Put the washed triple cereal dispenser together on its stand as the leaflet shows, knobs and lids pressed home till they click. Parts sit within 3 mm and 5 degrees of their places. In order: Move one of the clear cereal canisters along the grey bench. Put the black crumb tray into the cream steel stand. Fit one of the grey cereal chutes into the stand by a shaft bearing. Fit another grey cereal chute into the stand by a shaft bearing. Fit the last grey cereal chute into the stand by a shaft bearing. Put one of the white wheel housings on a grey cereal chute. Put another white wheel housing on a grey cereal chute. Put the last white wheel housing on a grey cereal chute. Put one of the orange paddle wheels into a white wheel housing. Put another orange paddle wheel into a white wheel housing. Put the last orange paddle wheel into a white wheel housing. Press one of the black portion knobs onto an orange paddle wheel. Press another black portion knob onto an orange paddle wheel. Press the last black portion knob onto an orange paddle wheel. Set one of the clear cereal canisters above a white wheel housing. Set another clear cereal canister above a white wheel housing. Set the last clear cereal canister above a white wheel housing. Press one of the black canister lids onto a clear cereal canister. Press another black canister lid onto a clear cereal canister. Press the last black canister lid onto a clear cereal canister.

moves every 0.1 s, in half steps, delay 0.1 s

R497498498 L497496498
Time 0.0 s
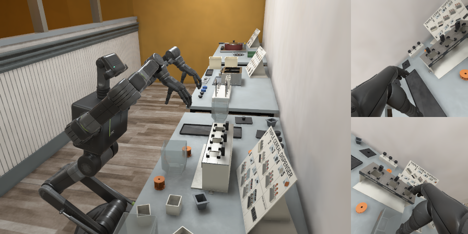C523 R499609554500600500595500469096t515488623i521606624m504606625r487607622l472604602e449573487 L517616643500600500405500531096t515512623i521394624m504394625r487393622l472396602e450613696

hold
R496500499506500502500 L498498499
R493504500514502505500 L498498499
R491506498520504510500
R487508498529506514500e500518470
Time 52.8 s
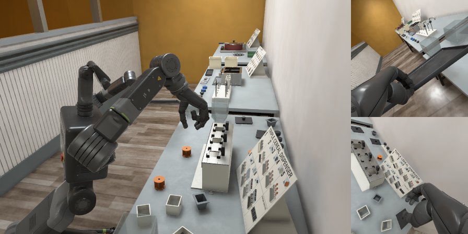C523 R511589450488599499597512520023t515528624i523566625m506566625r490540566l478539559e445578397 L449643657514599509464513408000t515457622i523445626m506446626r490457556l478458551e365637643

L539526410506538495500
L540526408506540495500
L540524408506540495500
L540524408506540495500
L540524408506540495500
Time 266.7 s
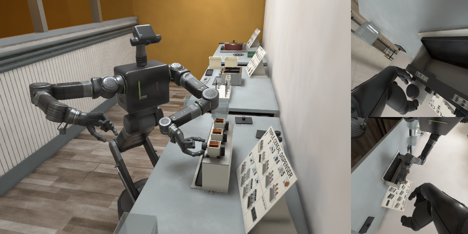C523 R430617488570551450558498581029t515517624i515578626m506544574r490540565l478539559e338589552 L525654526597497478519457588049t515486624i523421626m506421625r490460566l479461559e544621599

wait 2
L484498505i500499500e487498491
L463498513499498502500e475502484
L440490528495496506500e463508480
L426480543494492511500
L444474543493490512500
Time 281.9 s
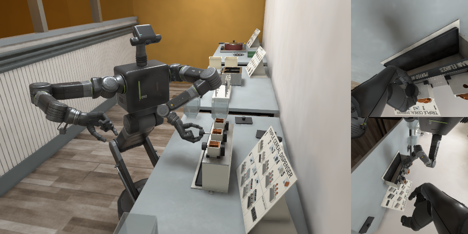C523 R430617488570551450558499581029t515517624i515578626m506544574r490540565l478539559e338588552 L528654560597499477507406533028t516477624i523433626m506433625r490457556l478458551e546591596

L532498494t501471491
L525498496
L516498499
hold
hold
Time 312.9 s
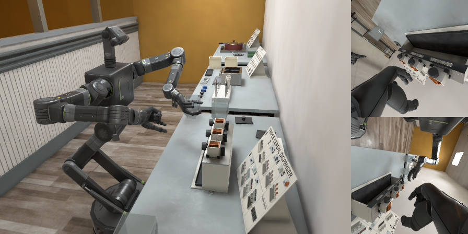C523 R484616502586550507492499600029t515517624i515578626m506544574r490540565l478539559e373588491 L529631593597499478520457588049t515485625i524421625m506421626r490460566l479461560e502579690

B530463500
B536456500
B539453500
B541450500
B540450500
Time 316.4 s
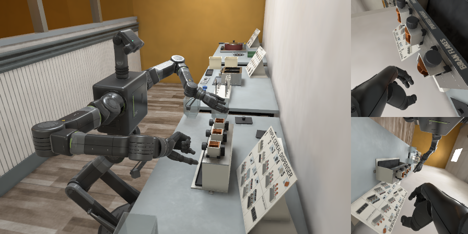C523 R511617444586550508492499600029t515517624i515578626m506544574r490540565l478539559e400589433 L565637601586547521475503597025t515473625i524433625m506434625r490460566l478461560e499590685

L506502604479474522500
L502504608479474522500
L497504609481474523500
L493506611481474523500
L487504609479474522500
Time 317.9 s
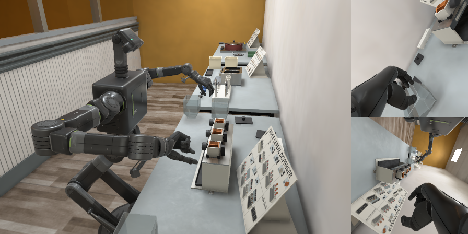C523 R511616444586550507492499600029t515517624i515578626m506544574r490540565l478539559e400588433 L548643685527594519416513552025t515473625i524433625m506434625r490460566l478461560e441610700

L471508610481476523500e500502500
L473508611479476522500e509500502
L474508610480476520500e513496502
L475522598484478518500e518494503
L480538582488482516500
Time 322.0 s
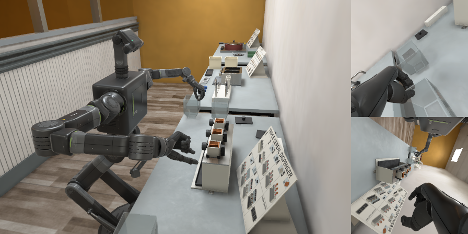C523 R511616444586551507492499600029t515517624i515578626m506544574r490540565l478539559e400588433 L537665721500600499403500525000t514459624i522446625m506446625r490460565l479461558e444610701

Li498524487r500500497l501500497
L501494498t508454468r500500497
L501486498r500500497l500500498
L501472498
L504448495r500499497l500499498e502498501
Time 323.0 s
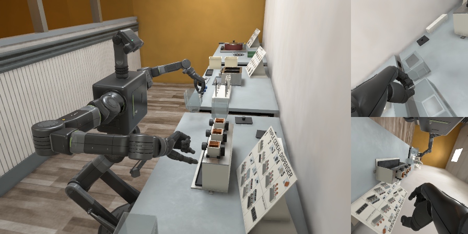C523 R511616444586551507492499600029t515517624i515578626m506544574r490540565l478539559e400588433 L538647714500600500403500525000t515458624i523447625m506447625r490459557l479460552e443608701

L515434399r500499499l500499499
L516436400500500503500
L516436397499500504500e536492502
L515436399499500504500
L516434400
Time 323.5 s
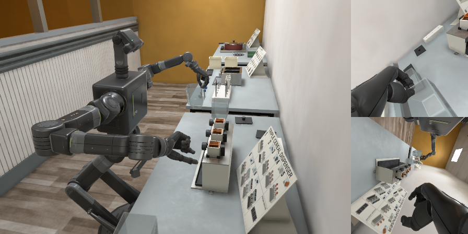C523 R511616444586550507492499600029t515517624i515578626m506544574r490540565l478539559e400588433 L541630690498600501403498525000t515458624i524447625m506447625r490458556l478458551e446605701

L516438400500500503500
L516436397502500504500
L516436397
L516438397499500504500
L515440399
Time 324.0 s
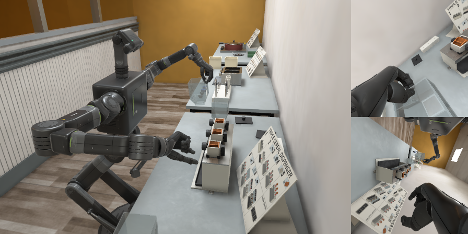C523 R511616444586551507492499600029t515517624i515578626m506544574r490540565l478539559e400588433 L545614664496600502403496525000t515458624i524447625m506447625r490458556l478458551e462599701

L515444395499500504500
L515450392
L516458387500500503500
L516464387500500503500e587456452
L517472386502500504500e584452447
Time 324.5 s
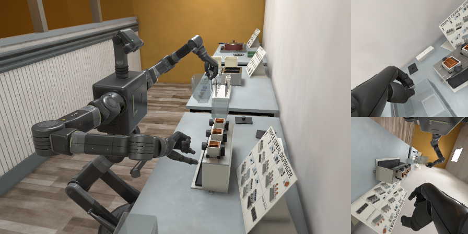C523 R511616444586551507492499600029t515517624i515578626m506544574r490540565l478539559e400588433 L549601634494600501403493525000t515458624i524447625m506447625r490458556l478458551e488588692

L516478387e577452443
L515486385500500503500
L515492385499500504500
L517498383
L517498383500500503500
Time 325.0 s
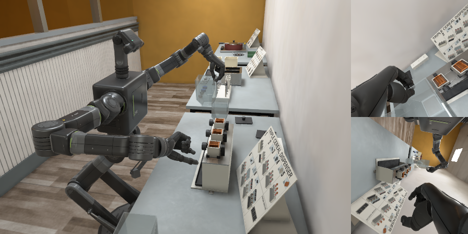C523 R511617444586551507492499600029t515517624i515578626m506544574r490540565l478539559e400588433 L553597608491600502403491524000t515458624i524447625m506447625r490458556l478458551e504579679

L515498385500500503500e557466413
L514496383500500503500
L514496386
L516498387500500503500
L516498387
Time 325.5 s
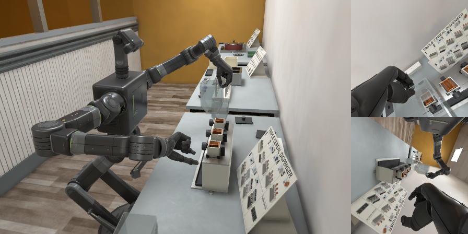C523 R511617444586551507492499600029t515517624i515578626m506544574r490540565l478539559e400588433 L557597578489599503404488524000t515458624i524447625m506447625r490458556l478458551e519572655

L513502391500500503500e524480396
L510522413
L507540443
L503542475
L501532496
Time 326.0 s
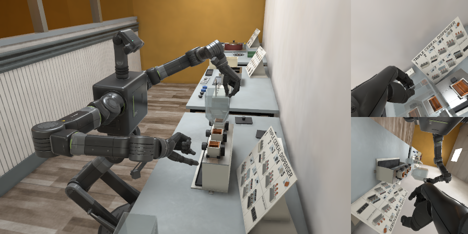C523 R511617443586551508492498600029t515517624i515578626m506544574r490540565l478539559e400588433 L561601553487599504404486524000t515458624i524447625m506447625r490458556l478458551e526570633

L498514503
L498504503499500502500t506453467i495521489r500499500
hold
hold
hold
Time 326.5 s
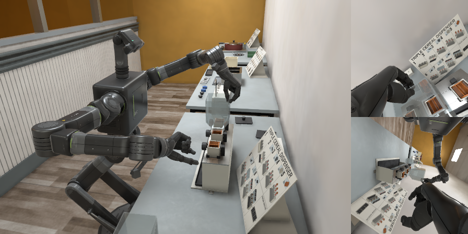C523 R511617444586551507492499600029t515517624i515578626m506544574r490540565l478539559e400588433 L561606552487599503404486524000t515458624i523447625m506447625r490457556l478458551e527572633

hold
hold
hold
L498496503
L495496506
hold
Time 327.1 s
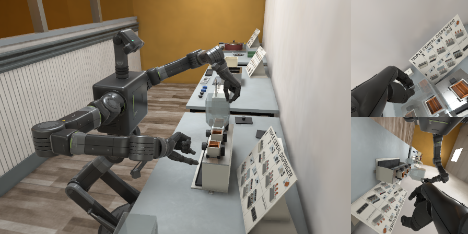C523 R511617444586551508492498600029t515517624i515578626m506544574r490540565l478539559e400588433 L561606552487599503404486524000t515458624i523447625m506447625r490457556l478458551e527572633

hold
hold
L500500503500500503500
L500506503
L500512503501500506500
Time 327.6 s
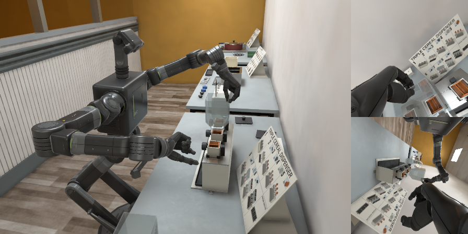C523 R511617444586551508492498600029t515517624i515578626m506544574r490540565l478539559e400588433 L561607552486599503404485524000t515458624i523447625m506447625r490457556l478458551e527573633

L500516503
L500516503
L499512504
hold
hold
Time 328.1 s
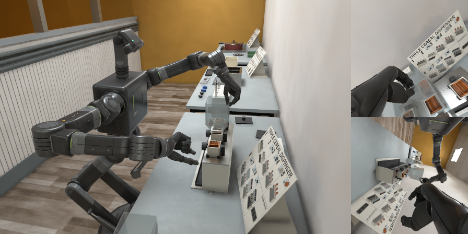C523 R511617444586551508492498600029t515517624i515578626m506544574r490540565l478539559e400588433 L561611552484599504404484524000t515458624i523447625m506447625r490457556l478458551e528575633

L499496502
hold
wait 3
L499498502498502499500
L500498500
L500498500
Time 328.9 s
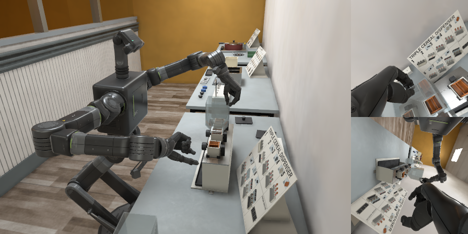C523 R511617444586551507492498600029t515517624i515578626m506544574r490540565l478539559e400588433 L561611552485599503404484525000t515458624i523447625m506447625r490457556l478458551e528575633

hold
L499500502
L499504502
L498508503
L498512503
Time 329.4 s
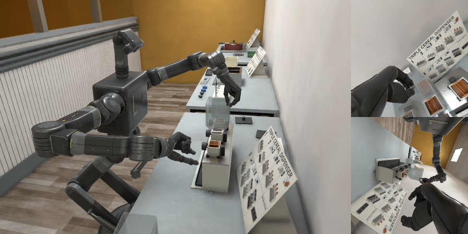C523 R511617444586551507492498600029t515517624i515578626m506544574r490540565l478539559e400588433 L561612552485599503404485525000t515458624i523447625m506447625r490457556l478458551e528576633

L498514503
L496508502
hold
hold
hold
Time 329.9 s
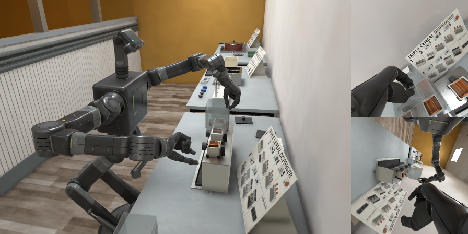C523 R511617444586551508492498600029t515517624i515578626m506544574r490540565l478539559e400588433 L561615552485599503404485525000t515458624i523447625m506447625r490457556l478458551e528577634

hold
L499498504498502499500t502473488i498511496m499512494
Lt500499500i500501500m500501500
L500498503500500500500t500501500i500499500m500499500
L499498502t500501500i500498500m500498500
Lt500501499i500498500m500498500
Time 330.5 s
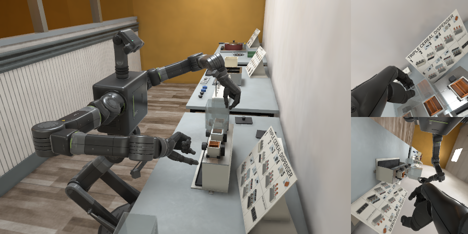C523 R511617444586551507492499600029t515517624i515578626m506544574r490540565l478539559e400588433 L561615552485599503404485526001t515461625i523445625m506445625r490457556l478458551e528577634

Lt500501499i500497500m500497500
Lt500509499i500491500m500491500r500501502l500501503
Lt500511500i500489500m500490500r500502506
Li500493500m500493500r500501505l501502506
hold
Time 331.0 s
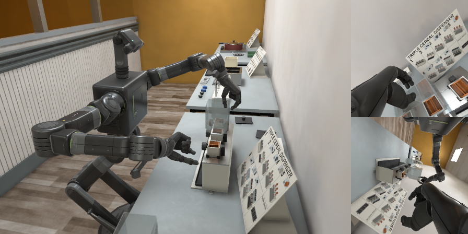C523 R511617444586551507492498600029t515517624i515578626m506544574r490540565l478539559e400588433 L561615552485599503404485526020t515470624i523435625m507435625r490459560l478459554e528577634

Lt500501500r500500502l500500503
Lr500500502l500500502
Lr500500502l500500502
Lr500500502
hold
Lr500501501
Lr500501501
L499496502t500501500i500499500m500499500
L499480502r500500501
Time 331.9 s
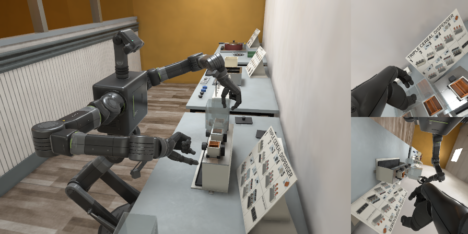C523 R511617444586551508492498600029t515517624i515578626m506544574r490540565l478539559e400588433 L561615552485599503404485526023t515472624i523434625m507434625r490459565l478460559e528577634

L499462504
L502436521l500501501e488466509
L505424541
L511442576500500497500
L517478602500502497500
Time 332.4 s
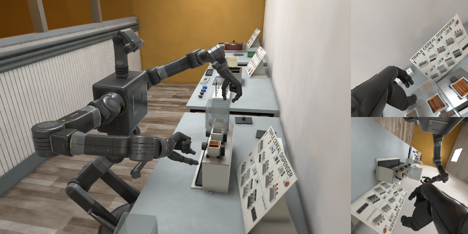C523 R511617444586551508492498600029t515517624i515578626m506544574r490540565l478539559e400588433 L562602557486599503404485526025t515473624i523433625m507433625r490459566l478461560e525571639

L521496617498502496500
L521500620e468520593
L521500617500500497500e463516587
L521498617501500496500
L521498617501502496500
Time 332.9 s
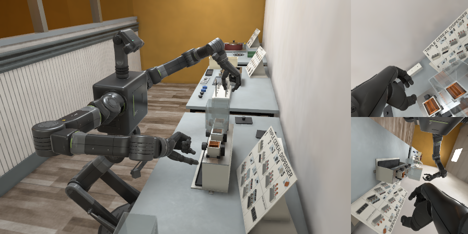C523 R511617444586551508492498600029t515517624i515578626m506544574r490540565l478539559e400588433 L566601583488599502404488526025t515473624i523433625m507433625r490459566l478461560e519575658

L519502619500502497500
L521508617500502497500
L522512618500500497500
L521520617500500497500e450526558
L520526614500500497500e448524554
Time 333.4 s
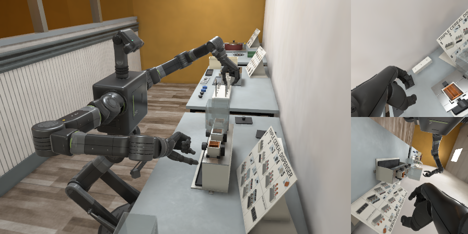C523 R511617444586551508492499600029t515517624i515578626m506544574r490540565l478539559e400588433 L572602613492600502404491528025t515473624i523433625m507433625r490459566l478461560e508583676

L521534613498502496500e449528549
L519540609e452528542
L519546606500500497500
L519552603501500496500
L520558601501500496500
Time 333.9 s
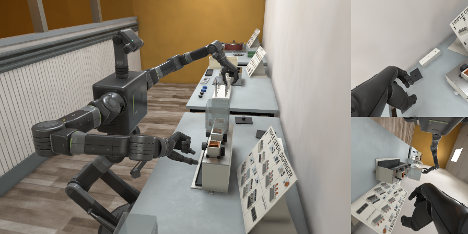C523 R511617444586551508492499600029t515517624i515578626m506544574r490540565l478539559e400588433 L577612641494600501404494529025t515473624i523433625m507433625r490459566l478461560e495589688

L518560600
L518560597500502497500
L518560600498502496500
L518560600
L518560600501500496500
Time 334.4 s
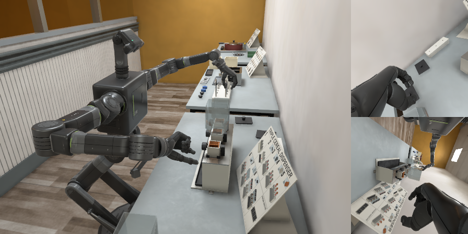C523 R511616444586551507492499600029t515517624i515578626m506544574r490540565l478539559e400588433 L582629669497600500405497530025t515473624i523433625m507433625r490459566l478461560e486595693

L519560599501500496500
L519562596
L516568583500500497500
L513574567
L508566540e515508493
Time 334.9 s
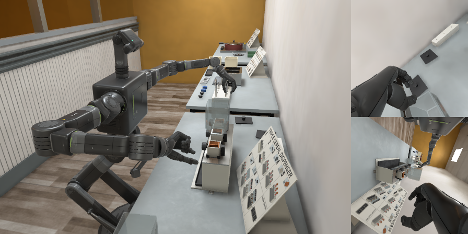C523 R511616444586551507492499600029t515517624i515578626m506544574r490540565l478539559e400588433 L586643691499600499405499530025t515473624i523433625m507433625r490459566l478461560e487598693

L504550515501500498500
L502524501
hold
hold
hold
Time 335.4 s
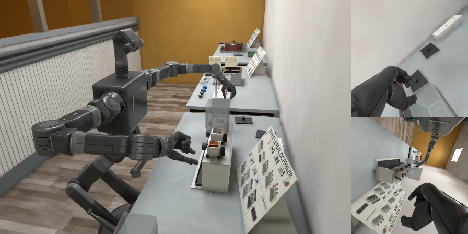C523 R511616444586551507492499600029t515517624i515578626m506544574r490540565l478539559e400588433 L587654696500600500405500530025t515473624i523433625m507433625r490459566l478461560e489599692

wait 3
L501498496
hold
hold
L501500498
hold
hold
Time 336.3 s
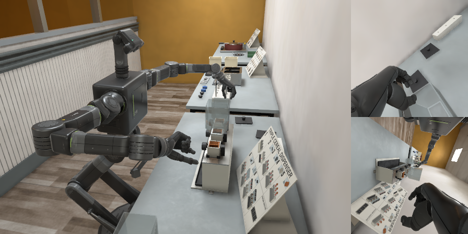C523 R511616444586551507492499600029t515517624i515578626m506544574r490540565l478539559e400588433 L587654696500600500405500530025t515473624i523433625m507433625r490459566l478461560e489599692

L500508503
L500520507
L501534506
L500540503
L500538500
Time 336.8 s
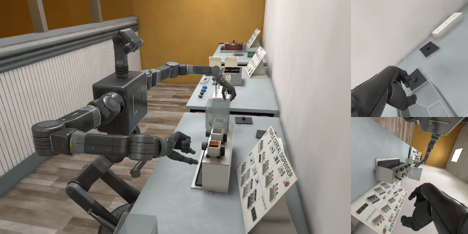C523 R511616444586551507492499600029t515517624i515578626m506544574r490540565l478539559e400588433 L587660697500600500405500530025t515473624i523433625m507433625r490459566l478461560e490601691

L498528499
L500516497
hold
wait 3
Lt500496500i500505500m500505500
L500498500
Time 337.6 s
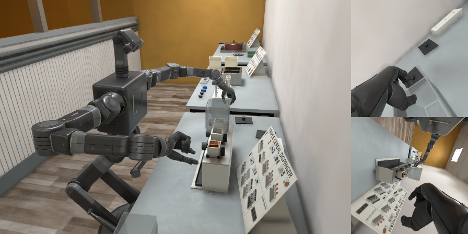C523 R511616444586551507492499600029t515517624i515578626m506544574r490540565l478539559e400588433 L587665697500600500405500530025t515473624i523433625m507433625r490459566l478461560e491602691

Lt500496500i500505500m500505500
Lt500496500i500505500m500505500
Li500505500m500505500
Lt500496500i500505500m500505500
Lt500496500i500505500m500505500
